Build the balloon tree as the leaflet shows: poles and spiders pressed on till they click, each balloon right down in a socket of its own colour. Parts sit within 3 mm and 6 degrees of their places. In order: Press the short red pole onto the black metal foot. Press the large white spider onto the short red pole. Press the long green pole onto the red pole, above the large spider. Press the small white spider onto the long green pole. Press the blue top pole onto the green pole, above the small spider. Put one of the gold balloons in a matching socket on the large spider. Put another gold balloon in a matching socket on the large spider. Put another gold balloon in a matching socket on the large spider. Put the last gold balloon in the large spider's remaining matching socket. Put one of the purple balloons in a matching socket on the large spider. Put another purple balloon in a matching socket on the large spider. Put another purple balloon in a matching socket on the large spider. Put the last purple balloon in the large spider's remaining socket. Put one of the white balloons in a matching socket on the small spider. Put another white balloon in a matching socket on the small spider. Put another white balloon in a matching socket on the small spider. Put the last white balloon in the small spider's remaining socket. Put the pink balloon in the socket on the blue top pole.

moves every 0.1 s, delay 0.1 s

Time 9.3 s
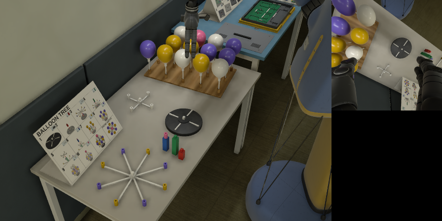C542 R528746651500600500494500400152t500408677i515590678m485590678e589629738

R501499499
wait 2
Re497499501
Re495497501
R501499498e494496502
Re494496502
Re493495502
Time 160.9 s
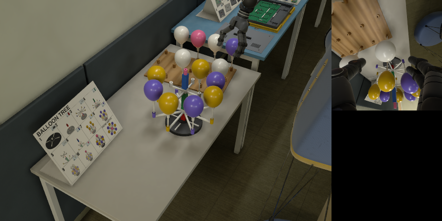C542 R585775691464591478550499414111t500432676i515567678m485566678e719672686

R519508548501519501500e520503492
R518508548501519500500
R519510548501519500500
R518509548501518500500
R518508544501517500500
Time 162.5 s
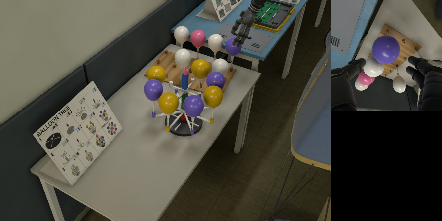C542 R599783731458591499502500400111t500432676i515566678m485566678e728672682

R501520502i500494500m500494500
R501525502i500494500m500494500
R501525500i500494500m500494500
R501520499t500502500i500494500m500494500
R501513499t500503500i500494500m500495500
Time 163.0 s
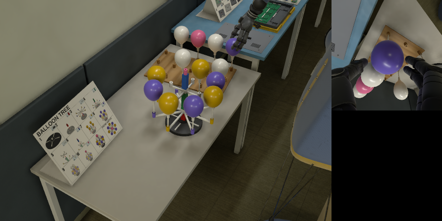C542 R599796732458591498503499400095t500438676i515556678m485555678e724673684

R501506498t500504500i500495500m500495500
R501501498t500504500i500495500m500495500
Rt500499500i500499500m500495500
Rt500501500m500499500
Rt500506500i500496500m500497500
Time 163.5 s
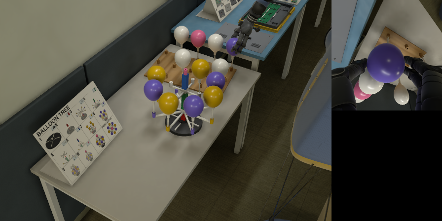C542 R599798732458591499502500400087t500441676i515552678m485551678e723673685

Rt500511500i500493500m500494500
Rt500514500i500490500m500491500
R500496499
R500494499t500513499i500488499m500489499
R501488498e502504498
R501481498
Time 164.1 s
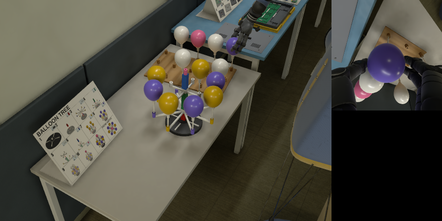C542 R599796732458591499502500400085t500443676i515552678m485550678e724673684

R497471496
R491461490
R481460481500498500500
R471467472500497500500
R463476466500496500500
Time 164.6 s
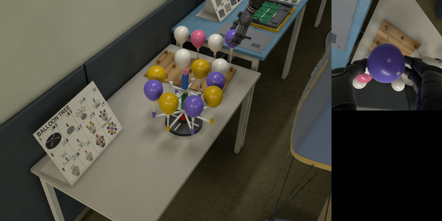C542 R591779725457590498504500400085t500443676i515551678m485550678e725673684

R460483464500496500500
R459486463500496501500
R460487463500496501500
R460487462500496501500
R460487461500496501500e469496511
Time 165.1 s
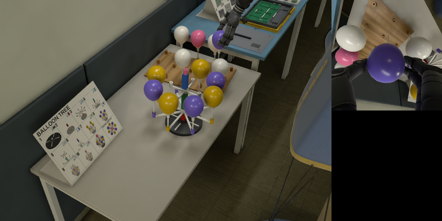C542 R569772706457590496511501401085t500443676i515551678m485550678e712672689

R460487462500496501500
R460487462500496501500
R460488463500496500500
R460487462500496501500
R459486462500496501500
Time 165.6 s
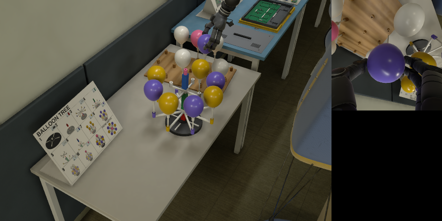C542 R546766685456590493519501402085t500443676i515551678m485550678e693671694

R460487463500496501500
R460486463500496501500
R460487462500497501500
R460490462500497501500
R460496462501496500500
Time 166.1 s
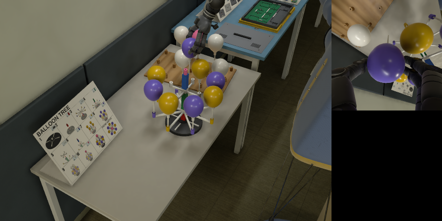C542 R524761665456589490525502403085t500443676i515551678m485550678e670671697

R465508466501496500500
R472522474
R484528484500499501500
R494524492
R500515498
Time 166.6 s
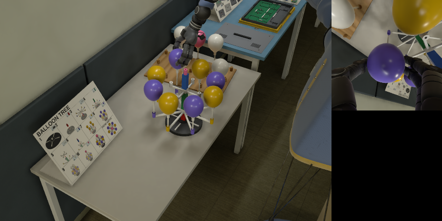C542 R513771656457589489528502404085t500443676i515551678m485550678e653675696

R502505499
R502500499
hold
R500499499
hold
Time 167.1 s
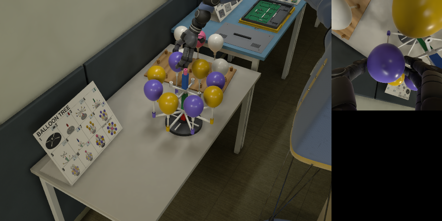C542 R513773656456589489528502404085t500443676i515551678m485550678e654676696

hold
hold
R501498499
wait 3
R502501499
R504504498
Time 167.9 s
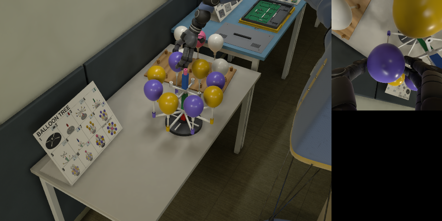C542 R513774656456589489528502404085t500443676i515551678m485550678e654676696

R503505498
R500504498
R499504498
R499504498
hold
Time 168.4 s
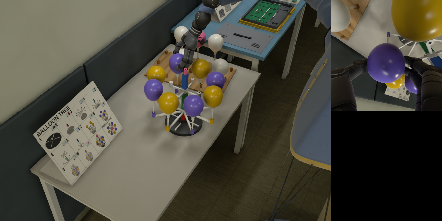C542 R513776656456589489528502404085t500443676i515551678m485550678e654678696

R501503499
hold
hold
R501499499
R501496499
R501495498
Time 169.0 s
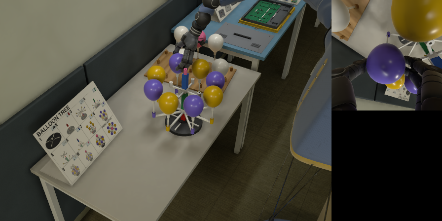C542 R514776656456589489528502404084t500443676i515551678m485549678e654678696

R501494498
R501495498
hold
hold
R500498499
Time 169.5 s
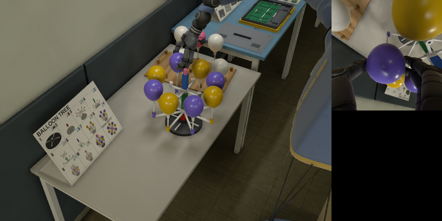C542 R514775656456589489528502404084t500443676i515551678m485549678e654677696

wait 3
R500498498
hold
R501498498
R501498498
hold
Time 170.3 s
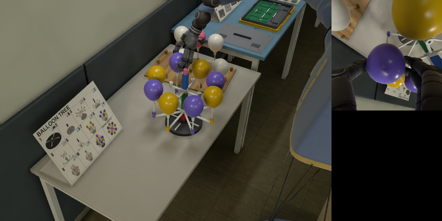C542 R514775655456589489528502404084t500443676i515551678m485549678e654677696

R501499497
R502499496
R501500495
R500502496
R499504497
R500505498
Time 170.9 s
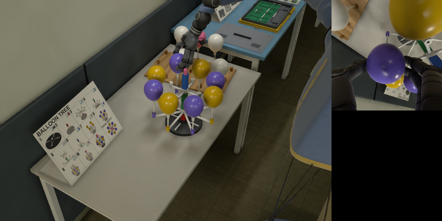C542 R514776654456589489528502404084t500443676i515551678m485549678e653678696

R500504499
R501501499
hold
hold
hold
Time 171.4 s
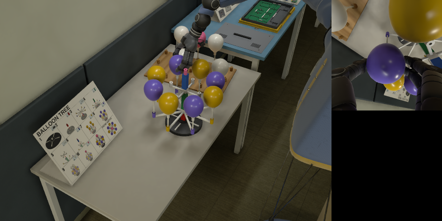C542 R514778654456589489528502404084t500443676i515551678m485549678e653678696

R501503498
R501507498
R501509499
R500507499
R500505498
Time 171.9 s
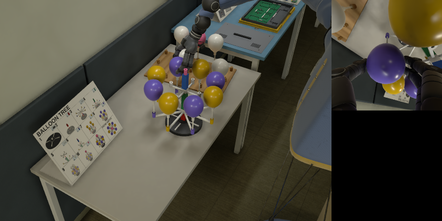C542 R513782654456589489528502404084t500443676i515551678m485549678e653680696

R501503498
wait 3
Rt500510500i500492500m500493500
R500499498t500503500i500497500m500498500
R500498498t500499500i500501500m500501500
R501496499t500498500i500502500m500502500
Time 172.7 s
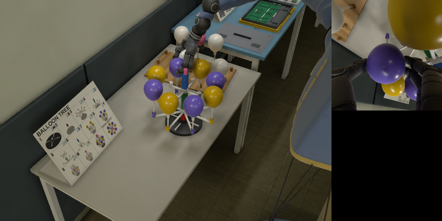C542 R514782654456589489528502404086t500442676i515551678m485550678e653680695

R501484499t500497500i500503500m500503500
R502469499t500496500i500504500m500504500e503486501
R510458502t500489500i500513500m500514500
R520455506500500499500t500491500m500514500
R534464512t500496500i500509500
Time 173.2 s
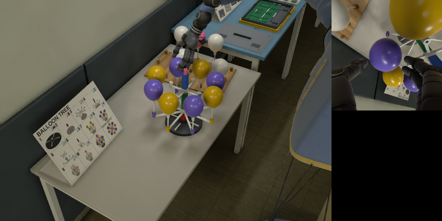C542 R518767656456589489528502404108t500432676i515563678m485562678e659674696

R544476517
R550489520499500499500
R552496520499500498500
R551499520
R551499519
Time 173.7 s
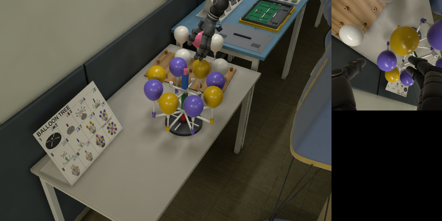C542 R543761667457590489528501404112t500432676i515566678m485566678e686672695

R551501519500500498500
R551505519
R546515518
R541526516499500499500
R529535511
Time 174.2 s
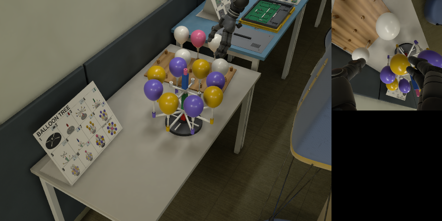C542 R568768677459590488528500404112t500432676i515566678m485566678e710671690

R517538506
R507533501
R503522500
R501510499
R501501498
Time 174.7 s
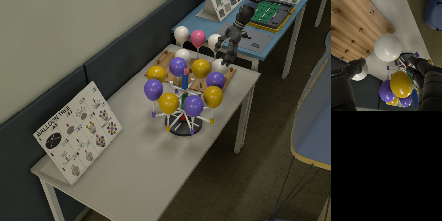C542 R573783679459591488528499404112t500432676i515566678m485566678e712672689

hold
hold
R501507498t500506500i500496500m500495500
R502517498t500507500i500495500
R502525498i500495500m500494500
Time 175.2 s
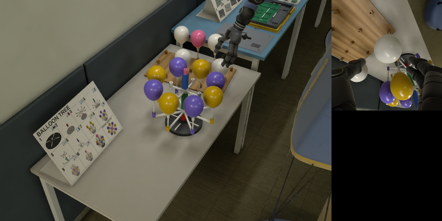C542 R573787679459591488528500404104t500437676i515564678m485563678e711673689

R501526498i500495500m500494500
R502523498i500495500m500494500
R501516499i500495500m500494500
R501509499t500502500i500495500m500494500
R501504499t500504500i500495500m500495500
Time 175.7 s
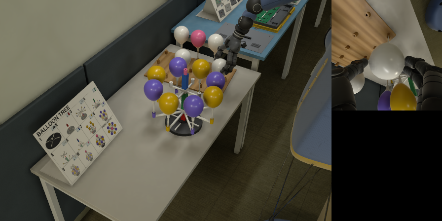C542 R573798679459591488528500404094t500439676i515556678m485555678e708675690

Rt500504500i500495500m500495500
Rt500504500i500495500m500495500
R500498498t500499500i500499500m500499500
Rt500504500i500497500m500497500
Rt500510500i500494500m500494500
Rt500514500i500491500m500491500
R500495499
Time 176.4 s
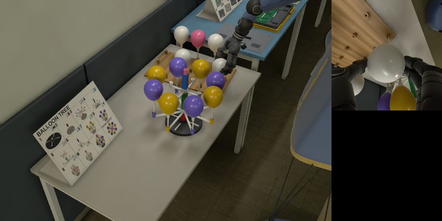C542 R573798678459590488528500404086t500443676i515553678m485551678e708675690

R500491499t500513499i500489499m500489499
R501484499m500488499
R501476498
R501463498
R501452499
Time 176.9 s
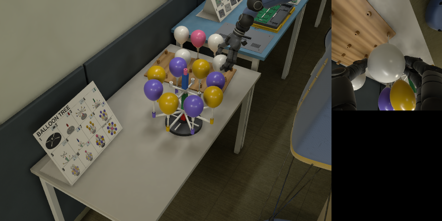C542 R573788678459590488528500404085t500443676i515552678m485551678e712673689

R501444499
R500442498
R500441499
R500441498
R499441497
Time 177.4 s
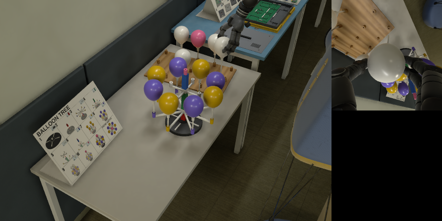C542 R573755678459590488528500404085t500443676i515552678m485551678e717669687

R498443493
R492446484
R487453474
R480466462501499500500
R475478454
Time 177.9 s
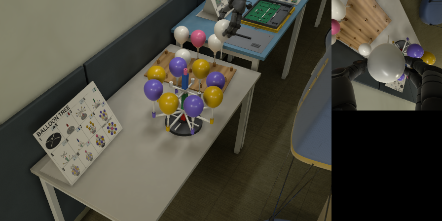C542 R568733669458590489528501404085t500443676i515552678m485550678e710668690

R473488449
R473494447
R473497447
R473497448500500501500
R472496449
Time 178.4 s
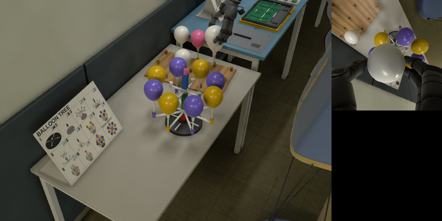C542 R553730642458590489528502404085t500443676i515552678m485551678e685670695

R470497450
R467497452
R465497453
R463496456500499501500
R461497458
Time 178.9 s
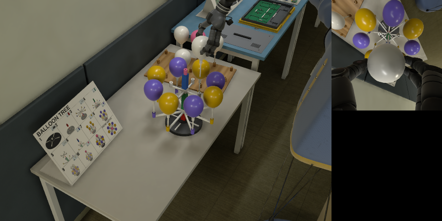C542 R535729618458590489528502404085t500443676i515552678m485551678e650672696

R458498462
R456501465
R460511470501500501500
R468520476
R482522485
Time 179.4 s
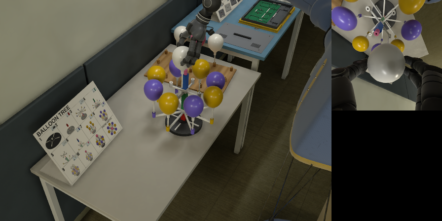C542 R514734601457590490529502404085t500443676i515552678m485551678e620676688

R494519494
R501510499
R502503499
hold
hold
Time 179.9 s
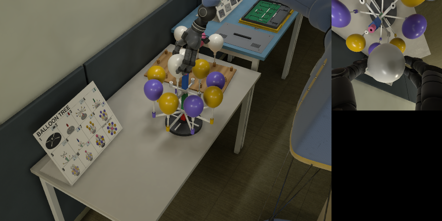C542 R512740600457590490529503404085t500443676i515552678m485551678e618679688

hold
hold
hold
hold
R501498498500501500500
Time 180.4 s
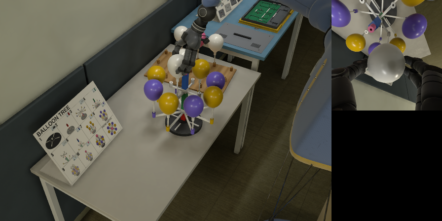C542 R512740600457590490529503404085t500443676i515552678m485551678e618679688

R500499498
R499499497e502496501
R499500497e505492503
R499500498e506491503
Re506494503
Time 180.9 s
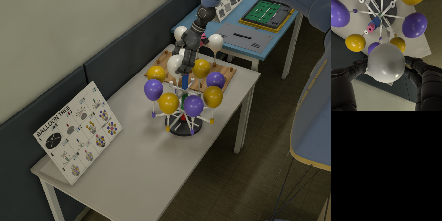C542 R511740600457590490528503404085t500443676i515552678m485551678e618676688

hold
hold
hold
hold
R501500498e506499503
R502502498e507495503
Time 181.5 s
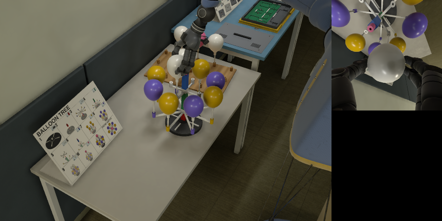C542 R511740600457590490528502404085t500443676i515552678m485551678e618675688

R501503498e506494503
R499504498e504495502
R499505498e503495501
R500503498e505493502
hold
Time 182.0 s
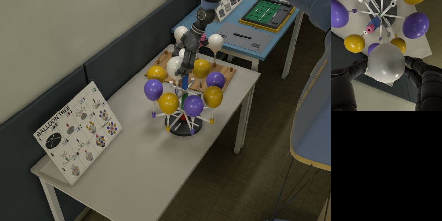C542 R511743600457590490528503404085t500443676i515552678m485550678e619670688

hold
hold
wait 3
R500499498
hold
R501499498
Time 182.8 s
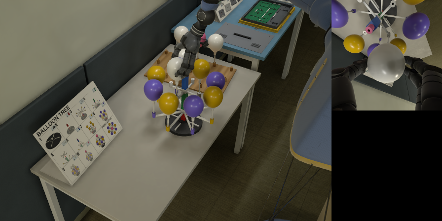C542 R511744599457590490528503404085t500443676i515552678m485550678e619670688

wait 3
R501503498
R501508498
R501509498
R500507499
R500505499
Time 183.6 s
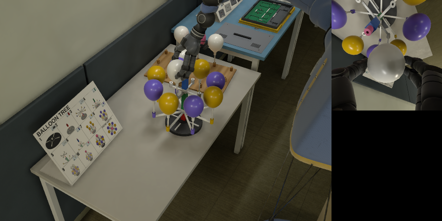C542 R511748599457590490528503404085t500443676i515552678m485550678e619673688

R501503498
R501502498
hold
hold
R501502499
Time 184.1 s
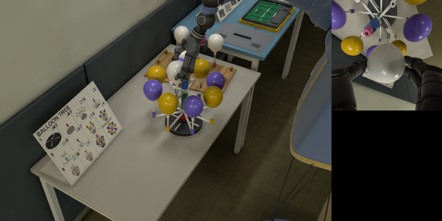C542 R511748599456589490528503404085t500443676i515552678m485550678e619673688

hold
Rt500508500i500494500m500494500
R501501498t500501500i500499500m500499500
Rt500499500i500501500m500501500
R500499498t500498500i500502500m500503500
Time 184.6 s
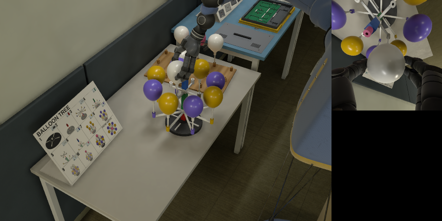C542 R511749599457590490528503404087t500442676i515553678m485551678e619673688

R501492498t500497500i500504500m500504500
R501478498t500494500i500507500m500509500
R501462499t500489500i500512500m500514500
R501449500t500493500e505457501
R502448505e512455503
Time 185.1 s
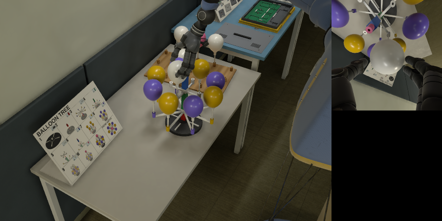C542 R511738600456589490528503404107t500433676i515563678m485563678e619664688

R503455518m500502500e521471505
R505474531e530488508
R505498542e540493511
R505518548e542503511
R506527549
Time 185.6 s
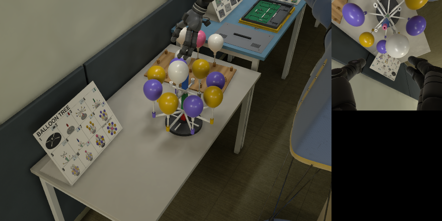C542 R513725615457590490528503404112t500432676i515566678m485566678e635655692

R506529547500500500500
R506531545500500499500
R506530546
R506530546500500500500
R507530546e530514504
